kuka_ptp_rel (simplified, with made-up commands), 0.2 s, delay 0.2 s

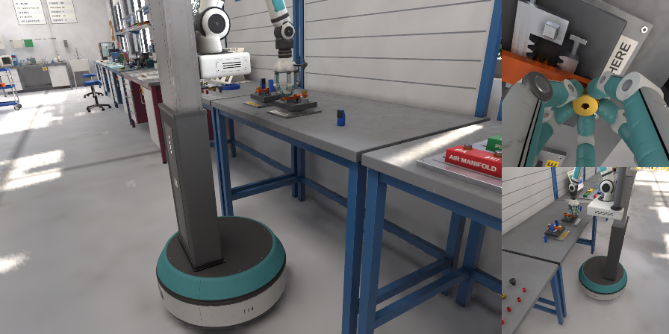R joints 1 17 143 1 20 -151, 374 -4 916, 0 0 -100, -86 50 0, 19, tips 0 -17 146, 17 -7 146, 11 14 146, -10 15 147, -17 -5 147. Torso joints 741. Base. Camera -394 -1323 1150, 37 86 -35, 91 -42 -6

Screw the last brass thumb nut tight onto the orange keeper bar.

PTP_REL {A1 -0.02, A2 0.08, A3 -0.03, A4 -0.15, A5 -0.06, A6 22.98}
GRIP(3.8)
SET_thumb({thumb_x 0.0, thumb_y 4.4, thumb_z -3.8})
SET_index({index_x -5.0, index_y 1.6, index_z -4.9})
SET_middle({middle_x -2.9, middle_y -4.3, middle_z -4.7})
SET_ring({ring_x 2.8, ring_y -4.5, ring_z -4.8})
SET_little({little_x 5.0, little_y 1.3, little_z -4.6})
